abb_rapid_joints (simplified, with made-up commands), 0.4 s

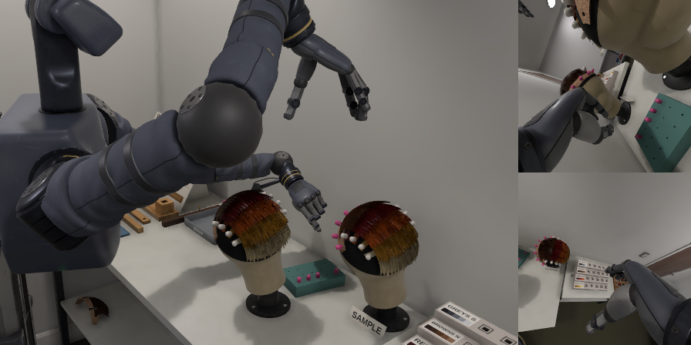R joints 130 40 -84 100 94 -97 61, 487 -148 618, 0 0 -100, 100 0 0, 96, tips 15 -12 123, 21 106 124, 4 106 125, -13 107 122, -28 104 102. L joints 44 34 -20 49 101 -80 -118, 646 292 172, 47 -36 -81, 13 93 -34, 6, tips 15 -31 125, 15 -62 126, 7 -42 73, -10 -40 66, -21 -39 59. Torso joints 755. Base. Camera 189 -1001 849, 20 91 -36, 98 -21 3
T_ROB_R: MoveAbsJ [130.2,39.7,-84.2,99.8,93.8,-97.4,60.5], v10, fine, tool0;
T_ROB_R: g_MoveTo 96.0;
T_ROB_R: Set_thumb [14.9,-12.0,123.1];
T_ROB_R: Set_index [21.1,105.6,124.2];
T_ROB_R: Set_middle [3.9,106.3,125.3];
T_ROB_R: Set_ring [-12.5,106.7,121.6];
T_ROB_R: Set_little [-28.1,104.4,102.2];
T_ROB_L: MoveAbsJ [43.7,33.7,-19.7,49.4,101.2,-80.2,-117.7], v10, fine, tool0;
T_ROB_L: g_MoveTo 5.9;
T_ROB_L: Set_thumb [15.1,-31.2,124.6];
T_ROB_L: Set_index [15.3,-61.9,125.7];
T_ROB_L: Set_middle [6.7,-42.3,72.8];
T_ROB_L: Set_ring [-9.7,-40.4,66.0];
T_ROB_L: Set_little [-21.2,-39.5,58.7];
Set_torso [755.3];
Set_base [0.0,0.0,0.0];

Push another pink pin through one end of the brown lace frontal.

T_ROB_R: MoveAbsJ [130.3,39.7,-84.2,99.9,93.9,-97.4,60.6], v10, fine, tool0;
T_ROB_L: MoveAbsJ [48.4,25.5,-27.4,39.9,86.7,-65.5,-120.8], v300, fine, tool0;
T_ROB_L: g_MoveTo 6.1;
T_ROB_L: Set_thumb [14.8,-31.8,124.4];
T_ROB_L: Set_index [15.2,-61.7,125.6];
T_ROB_L: Set_middle [6.6,-42.9,73.4];
T_ROB_L: Set_ring [-9.8,-40.4,66.1];
T_ROB_L: Set_little [-21.0,-39.5,58.9];
Set_base [-0.1,0.0,0.0];
